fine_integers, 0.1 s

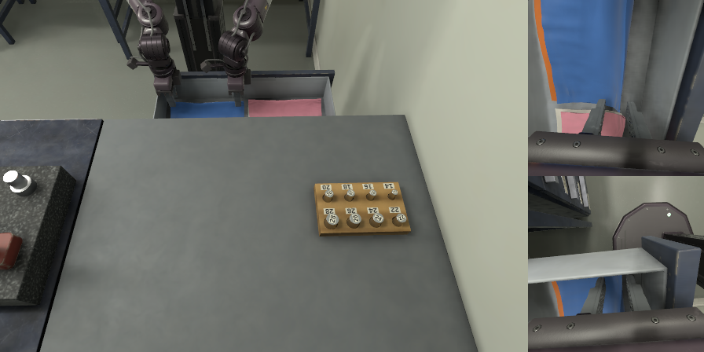R 235 -50 817, 0 0 -100, -100 -6 0, 30. L 222 167 817, 0 0 -100, -100 -6 0, 30. Base. Camera 969 285 1626, -49 -2 -87, -5 100 1
23513,-4981,81669,22872,-21496,-39,3041,22167,16706,81714,22897,-21471,-36,3038,0,0,0

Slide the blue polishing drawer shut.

23486,-4954,83524,22787,-21599,96,3041,22188,16831,83543,22802,-21572,96,3038,-18,-1,0
